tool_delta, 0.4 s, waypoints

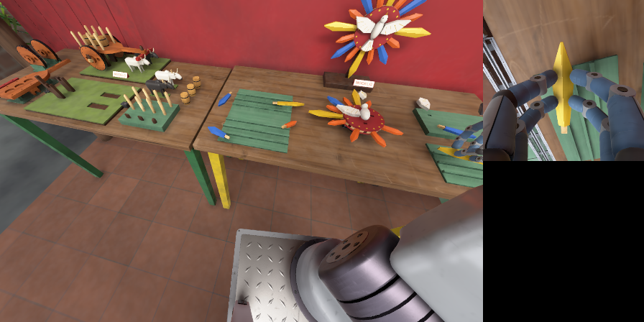R 660 372 290, 0 100 1, 45 -1 89, 14, tips 18 -14 146, 18 16 146, -18 14 146, -18 -15 146. Base. Camera 1299, 0 83 56, 100 0 0

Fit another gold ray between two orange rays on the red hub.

R577465499500500419486t500517492i500475488m500475487r500526487
